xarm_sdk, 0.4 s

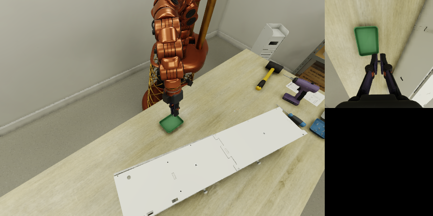R 638 18 886, 16 19 -97, 68 69 24, 6. Camera 1049 -35 1475, -59 -1 -81, -10 99 6
arm.set_servo_cartesian([638.3, 18.2, 885.6, 166.0, -1.0, 136.0])
arm.set_gripper_position(52)

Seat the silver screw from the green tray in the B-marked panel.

arm.set_servo_cartesian([657.1, 20.1, 935.5, 159.1, -7.2, 108.9])
arm.set_gripper_position(0)
